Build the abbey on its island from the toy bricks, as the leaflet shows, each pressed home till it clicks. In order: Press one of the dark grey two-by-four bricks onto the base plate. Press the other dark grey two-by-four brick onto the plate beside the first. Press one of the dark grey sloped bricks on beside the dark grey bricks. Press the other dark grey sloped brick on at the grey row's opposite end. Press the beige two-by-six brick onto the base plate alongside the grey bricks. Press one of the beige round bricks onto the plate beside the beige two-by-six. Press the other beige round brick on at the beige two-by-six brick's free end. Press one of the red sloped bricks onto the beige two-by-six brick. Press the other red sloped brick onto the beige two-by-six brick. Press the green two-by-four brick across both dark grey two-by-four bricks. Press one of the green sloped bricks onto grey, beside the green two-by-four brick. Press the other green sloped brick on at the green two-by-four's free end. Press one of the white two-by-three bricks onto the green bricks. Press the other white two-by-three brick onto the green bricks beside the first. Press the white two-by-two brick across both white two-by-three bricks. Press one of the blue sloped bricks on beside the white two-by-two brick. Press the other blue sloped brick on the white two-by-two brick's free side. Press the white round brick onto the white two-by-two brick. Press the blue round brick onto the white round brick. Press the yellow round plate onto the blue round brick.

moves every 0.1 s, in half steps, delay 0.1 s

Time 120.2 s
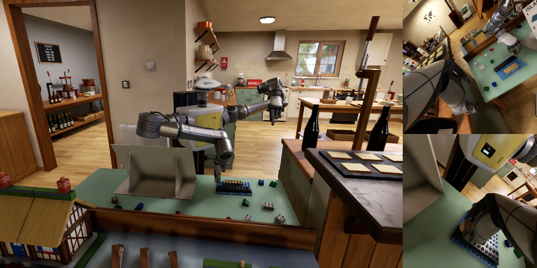C518 R523640496500600499498501600022t515530634i526569635m507568635r489545562e448557458 L603575543500600500513500599034t513484634i516415635m507453580r489456571e646560638

R518538556502482500500t504540482m501481491r500501499
R507548525t504539482i495477491r499501499
R502540508t504539482i494477491e518524496
R498528502500500498500t504539482
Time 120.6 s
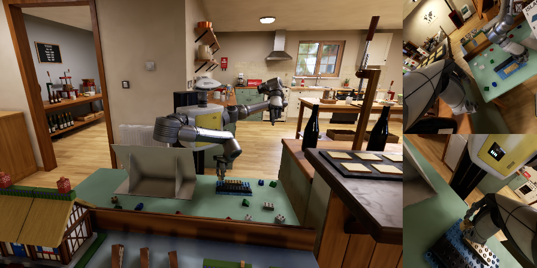C518 R528647509499600500481500598020t515531633i528569635m503566634r489546561e463562456 L604575543500600500513500599034t513484634i516415635m507453580r489456571e646560638

R498512500t504539482
Rt504539482i495476490
Rt503538482
Rt503538482
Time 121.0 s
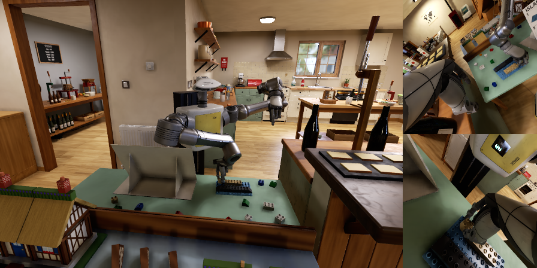C518 R528650509500600500481500598020t515531633i526570635m503566634r488546560e464564456 L603575543500600500513500599034t513484634i516415635m507453580r489456571e646560639

Rt503538483i496475490
Rt503538483
R500498498500504500500t502538483
R501500494500512500500t502538483
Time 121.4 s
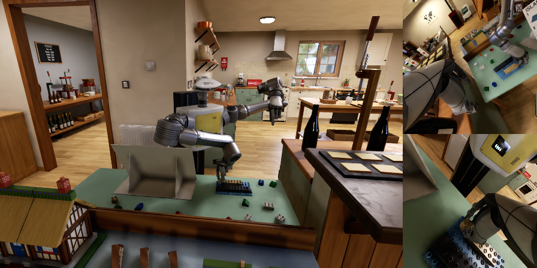C518 R528650509500600500481500598020t516532633i526571636m503566634r488546560e464564456 L603575543500600500513500599034t513484634i516415635m507453580r489456571e646560639

R503502495500514500500t502538483
R504502499t502538483m503481491
R505504503t502538483
R503506505t501538483
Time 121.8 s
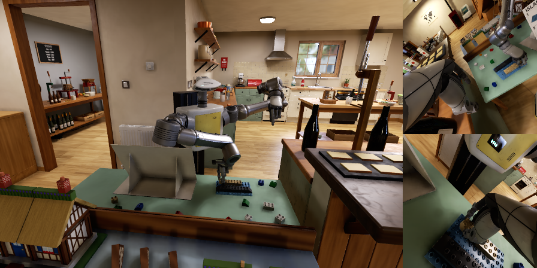C518 R529651508500600500488500599021t515531633i526571636m505567635r488546560e462564456 L603574543500600500513500599034t513484634i516415635m507453580r489456571e646560639

R500504500t501538483m500482491
R498502492t501538482i496474489m499486493
R497504495t501538483
R497504505t501538483
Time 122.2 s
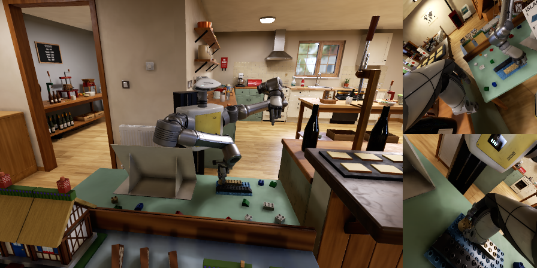C518 R530651508500600500488500599020t516532633i525571635m507564634r488546560e463565456 L603574543500600500513500599034t513484634i516415635m507453580r489456571e646560639

Rt501538483
R498504498t501538482
R497508495t501538482
R496514499t501538483
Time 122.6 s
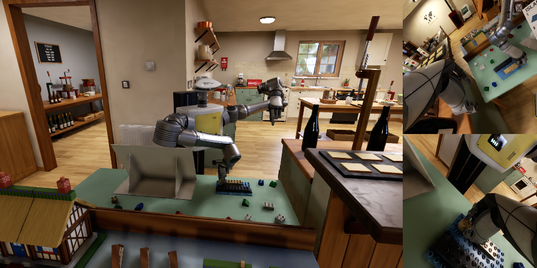C518 R530651508500600500488500599020t516532633i524571635m507564634r488546560e463565456 L603575543500600500513500599034t513484634i516415635m507453580r489456571e646560638

R496520501t500538483
R498524498t505539482i498478492m499484492
R498526498t505540481
Rt505540482
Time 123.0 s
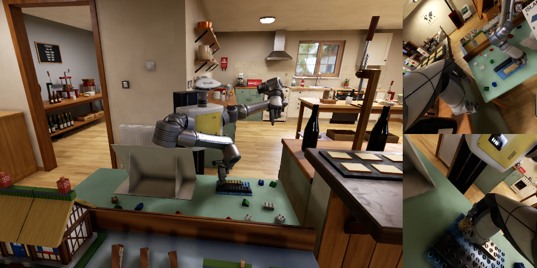C518 R530652508500600500488500599020t515531633i525570635m506563633r488546560e462566456 L603574543500600500513500599034t513484634i516415635m507453580r489456571e646560638

Rt505540482
Rt505539482
Rt505539482
R496518501t502521494i499489497m500492497e504504499
R498508500t500500501i500499500m500500501e506496501
R498502500t500499500i500501500m500501500
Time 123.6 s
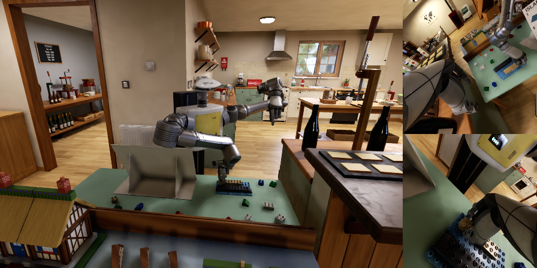C518 R530652508500600500488500599019t515531633i525571635m506563633r488546560e463566456 L603575543500600500513500599034t513484634i516415635m507453580r489456571e646560638

R498498500
R498492500t500500499i500501500m500502500
R498486500m500502500
R498476500t499496500i499504500m500506501r500500501
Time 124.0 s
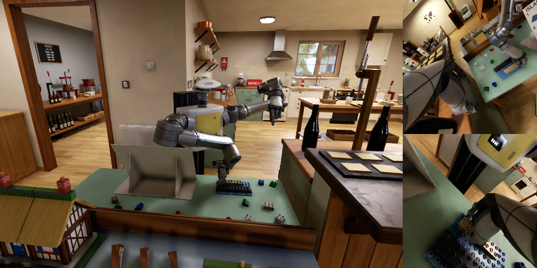C518 R530652508500600500488500599024t515529633i525573635m506564633r488546560e463565456 L603575543500600500513500599034t513484634i516415635m507453580r489456571e646560638

R498462502500496500500t499492500i500510500m500513501r500498505
R496446503500484500500t498490501i500512500m500516502r501497507
R494436501500464500500t499492501i501510500m500513501r501497507e520470506
R492458500500458500500i500504500m500508501r501499506e527482504
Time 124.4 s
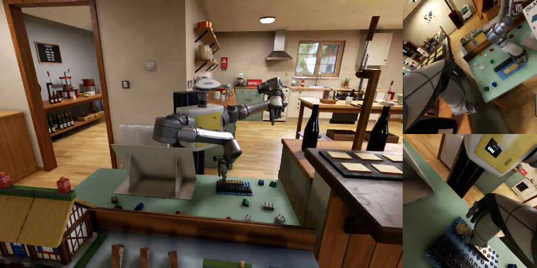C518 R530644508500600500483500599041t514522633i525582635m506577634r489544565e462561456 L603574543500600500513500599034t513484634i516415635m507453580r489456571e646560638

R492504502500470502500i501500500r500500504e526508499
R494532501500484502500i500498500e522524495
R496532499i500499500e514520497
R496520501
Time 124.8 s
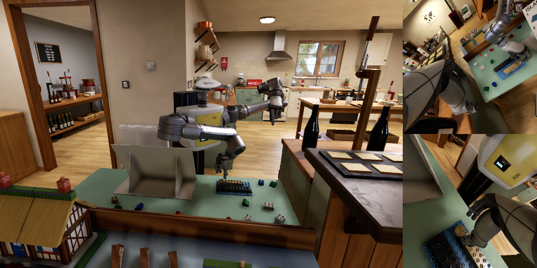C518 R528642508500600500462500593051t513517634i526585635m506584635r489543571e467561457 L604574543500600500513500599034t513484634i516415635m507453580r489456571e646560639

hold
hold
hold
hold
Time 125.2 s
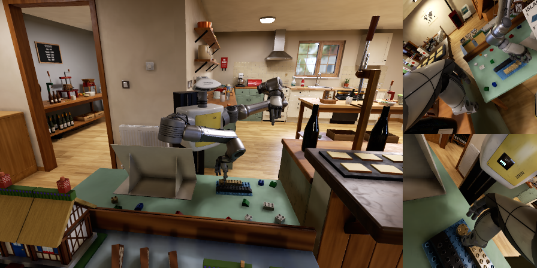C518 R528645508500600500462500592051t513517634i525585635m506584635r489543571e467562456 L603574543500600500513500599034t513484634i516415635m507453580r489456571e646560638

hold
R498506490513496493500
R496516482524494489500
R495522487525496491500
R498524498517496494500
